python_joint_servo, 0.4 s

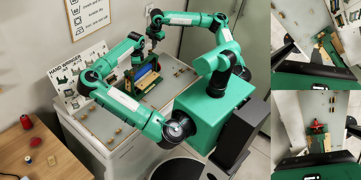R joints 103 40 -89 95 -80 98 -42, 610 -203 253, 0 0 -100, -99 -13 0, 0. L joints 111 23 -97 101 -71 88 -51, 528 32 252, 0 0 -100, 79 -62 0, 0. Torso joints 628. Camera -267 775 1267, 49 -46 -74, -67 -74 2
right.servo_j([1.792, 0.701, -1.557, 1.653, -1.391, 1.707, -0.735])
right.gripper.move(0.000)
left.servo_j([1.935, 0.402, -1.687, 1.771, -1.241, 1.532, -0.891])
left.gripper.move(0.000)
torso.move(0.628)

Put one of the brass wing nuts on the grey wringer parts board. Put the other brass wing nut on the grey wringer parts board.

right.servo_j([1.786, 0.661, -1.558, 1.611, -1.399, 1.703, -0.736])
right.gripper.move(0.044)
left.servo_j([1.922, 0.394, -1.691, 1.719, -1.253, 1.540, -0.932])
left.gripper.move(0.044)
